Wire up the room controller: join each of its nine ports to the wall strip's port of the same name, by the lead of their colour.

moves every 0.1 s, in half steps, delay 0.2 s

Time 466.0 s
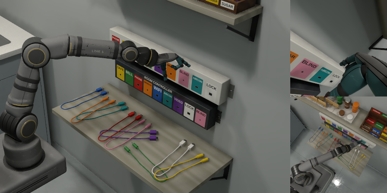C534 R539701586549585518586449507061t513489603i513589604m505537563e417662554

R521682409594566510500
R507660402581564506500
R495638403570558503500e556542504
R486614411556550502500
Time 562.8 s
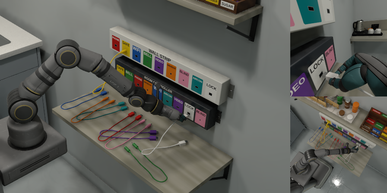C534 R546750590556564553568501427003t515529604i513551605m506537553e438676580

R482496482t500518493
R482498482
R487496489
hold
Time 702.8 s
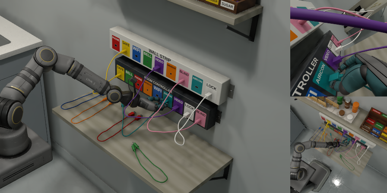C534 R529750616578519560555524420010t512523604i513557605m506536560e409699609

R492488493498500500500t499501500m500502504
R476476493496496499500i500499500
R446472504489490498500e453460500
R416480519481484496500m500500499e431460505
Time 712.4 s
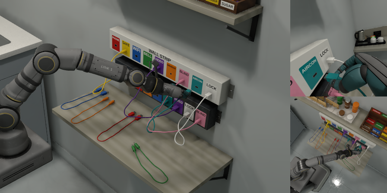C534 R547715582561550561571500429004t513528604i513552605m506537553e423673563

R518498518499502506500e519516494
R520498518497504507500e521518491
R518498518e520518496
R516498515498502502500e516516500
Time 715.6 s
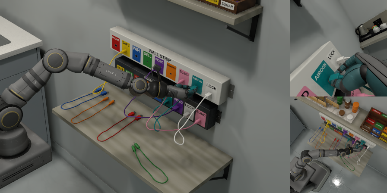C534 R553715589572518567567509426002t510530604i513552605m506537553e427684582

R510500518505502503500t509540473i509461472
R512500524508504507500t510542470i510459469
R512498528510508508500
R516500533512508508500
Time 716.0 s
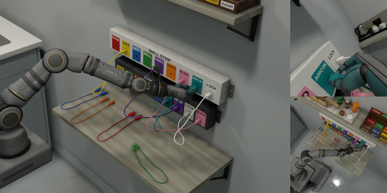C534 R554715589572518567566510426001t509531603i513552605m506537553e427684582

R518500537512508510500
R516500535512508510500
hold
hold
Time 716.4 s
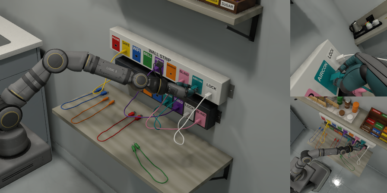C534 R554714591575518563560519423000t507534602i513554605m506538553e427685582

R515504531502498500500
hold
Rt513536474i510455468m500500499
R514504526t513536476i510456471
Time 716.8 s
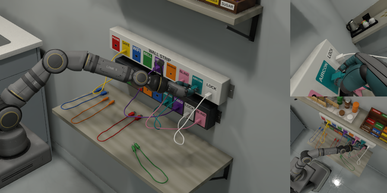C534 R554714591577518562558523422000t506536601i513555605m506538554e427685582

R506506509500500500500t510527485i507463480m500499501
R500508490t507504499i502484495m500498506
R499508488t506487503i500501500m500499506
Rt506485502i499504500m500499507
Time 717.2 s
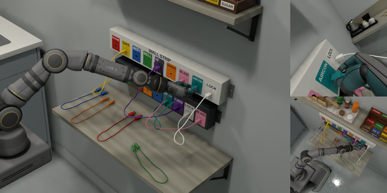C534 R554714591577518561558523421000t507535602i513555605m506538554e427685582

Rt505486502i499505500m499500506
Rt502492501i499505500m499500506
Rt500498500i500501500
R500500498m500501504
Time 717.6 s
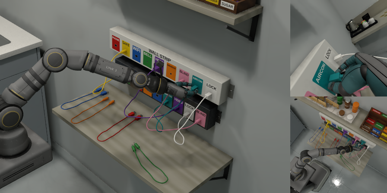C534 R554715590577518562558523422015t513520604i513558605m505536560e427683581

R492488492498500500500m500502504
R478476484494498501500t500501500
R446472479486494503500
R412476481479490505500m500500499
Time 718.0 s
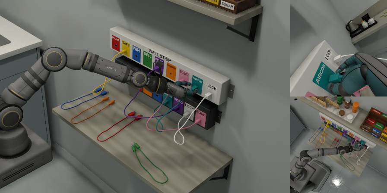C534 R553714589577519561558522421016t513519604i513559605m505536564e426683581

R383490489473486506500
R369502502471486507500e391440508
R363510520471486507500m500500498e385452515
R364514534473488508500t500502500i500498500e382466520
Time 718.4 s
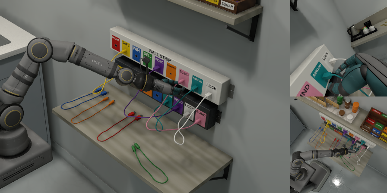C534 R537711586572529563562513423015t513520604i513559605m505537564e415672579

R369522546477488507500t500504500i500496500e382480524
R373530555479490509500t501515496i502486496m500500497e384496532
R379538564483492508500t500502500i500498500m500499500
R387548570485494507500t499497501i499503501m500500501
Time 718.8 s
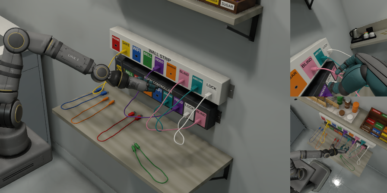C534 R513714592566541563567504426012t513523604i513556605m505537562e394665583

R397562570487496507500
R408580568491498506500
R429600557495498503500t500498500
R447618547497496503500
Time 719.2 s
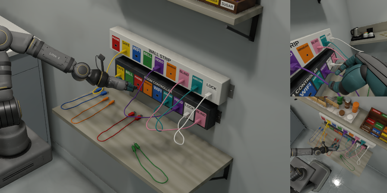C534 R493724604562550561570500428011t513523604i513556605m505537563e376669591

R468632532498494500500e492586575
R480640521500494500500e509598576
R487642517502492500500e516608572
R487640523504490499500e512618563
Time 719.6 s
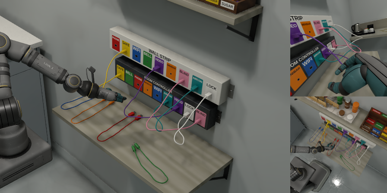C534 R484745612560551561572499430013t513522604i513556605m505537563e368683603

R477624544504490499500
R464604569504488499500
R448568596502488500500
R434538609500490500500
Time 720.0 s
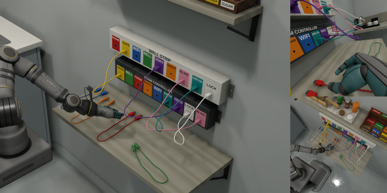C534 R480768618557549565575500434013t513522604i513557605m505537563e369703615

R426512611498492502500
R427498602497494503500
R439490583497494503500
R452488562497496503500
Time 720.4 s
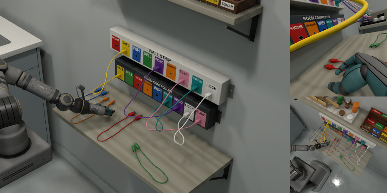C534 R469775637553549569579500439013t513522604i513557605m505537563e356715614

R473492535
R489496515
hold
hold
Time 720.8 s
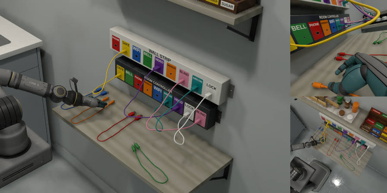C534 R460774647551551569580500440013t513522604i513557605m505537563e347718609

hold
hold
hold
R503500497
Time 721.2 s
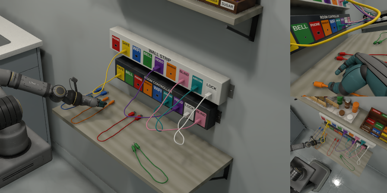C534 R460774647551551569580500440013t513522604i513557605m505537563e347718609

hold
R503498497
hold
hold
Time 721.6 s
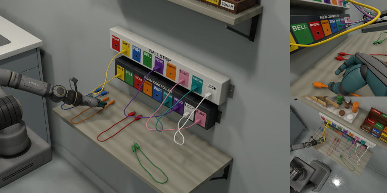C534 R460774647551551569580500440013t513522604i513557605m505537563e347718609

hold
R508502508
R516506519500498500500
R526512533
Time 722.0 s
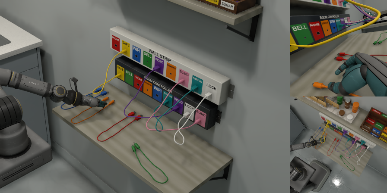C534 R460773647551551569580500440013t513522604i513557605m505537563e347718609

R534518544500498502500
R535526547500498502500
R532534544
R523538530500498500500
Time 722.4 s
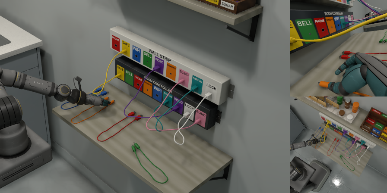C534 R465776654550552569581500441013t513522604i513557605m505537563e351720612

R514534515
R507522505
R502510500
hold
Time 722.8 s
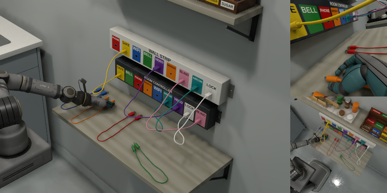C534 R468782659550552570581500442013t513522604i513557605m505537563e356727614

Rt499503500i500497500
Rt499505500i500495500
hold
Rt499504500i500494500
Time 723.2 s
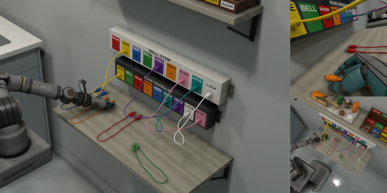C534 R469782659550551570581500442012t513522604i513556606m505537563e357729614

Rt499504500i500493500
Rt499504500i500493500
Rt499505500i500492499
Rt500502499i501494498
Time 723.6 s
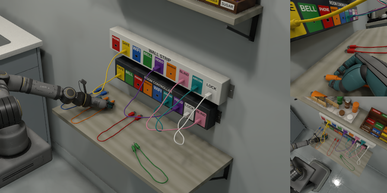C534 R469782658550551570581500442005t513527605i513551607m505537563e356729614

Rt500506498i501490497m500500498
Rt500510496i502487495m500500497
Rt500512496i502487495
Ri502486495m500500497
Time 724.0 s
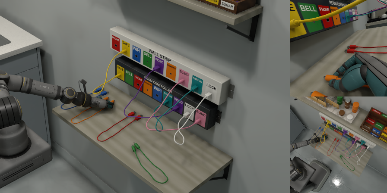C534 R469782658550551570581500442003t514527605i513549606m505537562e356729614

Rm500500497
hold
hold
R498492492m500500497
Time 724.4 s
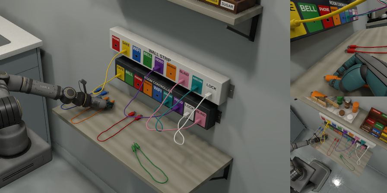C534 R469782659550551570581500442002t513528604i513548606m505537558e357729614

R493482479
R492472455500504500500t500510497i502489496
R492472428502506500500t500507498i501492497m500500498
R496476407502508500500t500505499i501493498m500500499
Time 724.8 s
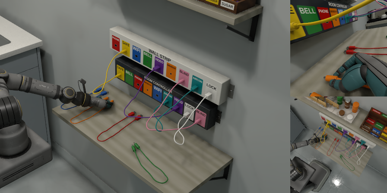C534 R468781657550552570581500442002t513528604i513548606m505537555e356727614

R499482394502508500500t501506498e488458492
R508486390500510500500m500500501
R516486388500510500500t501507498i501494498
R527480392498510500500
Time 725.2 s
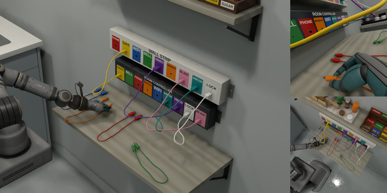C534 R467776640553551568579500438003t513527604i513548606m505537554e353718613

R534470396498510502500
R544452410497510503500
R550434429497510503500
R559422460497508503500
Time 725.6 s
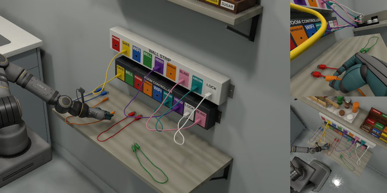C534 R472772621557552564575500434003t513527604i513548606m505537555e358710614

R565418490497508503500
R576424520497506503500
R581436541497504503500
R582452554
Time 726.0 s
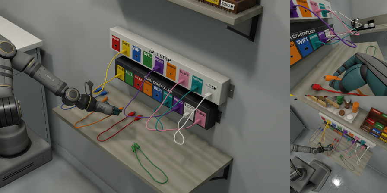C534 R482759615559554560571500430003t513527604i513548606m505537555e368695612

R575466559498500502500t501508498i501492498
R563480552t502509498
R546488541t502510498i502490497m500500499
R528494523500500500500t502511497i502489496m500500498
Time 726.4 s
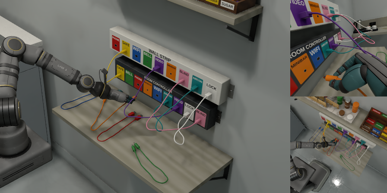C534 R496751625559556558570500429003t513527604i513548606m505537555e378691611

Rt501507498i501492497
Ri501494498m500499500
Rm500500501
Rt501507498m500500502
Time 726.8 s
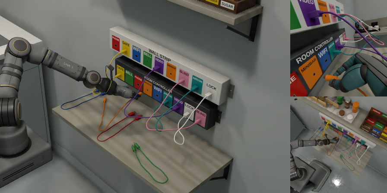C534 R501750629559556558570500429003t513527605i513548606m505537554e383692612

hold
hold
R500500500
hold
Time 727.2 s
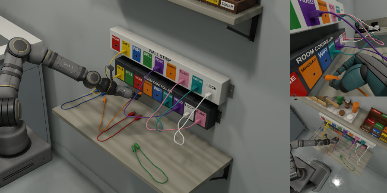C534 R500750629559556558570500429003t513528605i514549606m505537556e383692612

hold
hold
R508498507498502500500
R518498515498504502500
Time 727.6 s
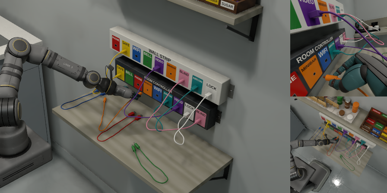C534 R500750629559556558570500429003t513528605i514549606m505537556e383692612

R523498521498506502500
R525498521498508502500
R520498516
R515498513
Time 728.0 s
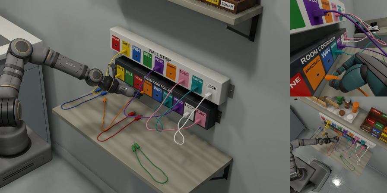C534 R503750631560557556569500427003t513528605i514549606m505537556e385693613

R512500510
R512500510
R510500506
hold
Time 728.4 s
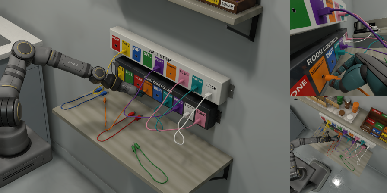C534 R506750634561558555567500426003t513528605i514549606m505537556e387696614

Rt502507498i501493498
Rt502508498i501491497
Rt502509498i501490497m500500499
Rt503512497i502487496
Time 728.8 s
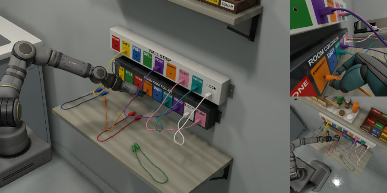C534 R506750634561558555567500426003t513528604i514549606m505537556e387697614

R505500505t503517494i503483493m500500498
R508500507t503519493i503481492
R510500508
R510500508m500500499
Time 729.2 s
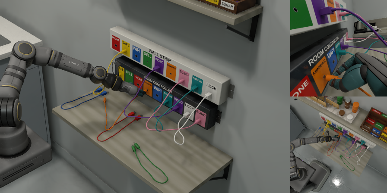C534 R506750634561558555567500426002t513528605i515548606m505537554e387697614

R508498510t504518493i500480491
R508500510
R507500511
Rt507517493i500480491
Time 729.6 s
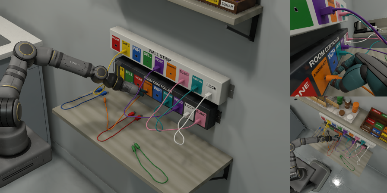C534 R507750634561558554567500425000t511530604i517548606m505537553e388697614

hold
hold
Rt508517494i502481492
hold
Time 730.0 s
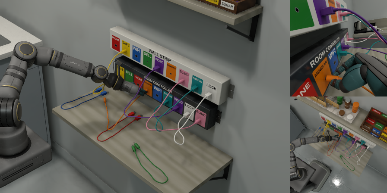C534 R508749635561558554567500426001t511529604i514548606m505537553e389697614

hold
R506502509507498505500t508519492i503480491
R507504511512498510500t508520492i503479491
R507504513516498515500
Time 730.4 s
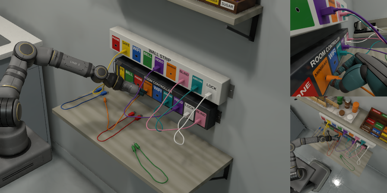C534 R507750635561558555567500426001t512529604i514548606m505537553e389697614

R507502515516500515500
hold
R507500511505498505500
R507502511502498502500
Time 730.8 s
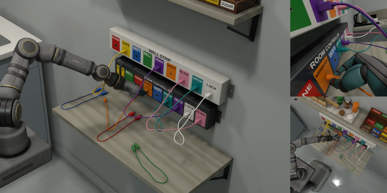C534 R507750636556558559566512426001t514529604i514549606m505537553e392692611

hold
hold
R500500502t502510497i501488496
R497500497500500500500t500499500i500499500
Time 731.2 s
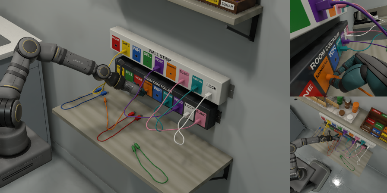C534 R508750636555557560566514426001t515529604i514549606m505537553e394690610

R497500497i500501500
Rt500498500i500501500
Rt500498500i500501500
Rt500497500i500502499
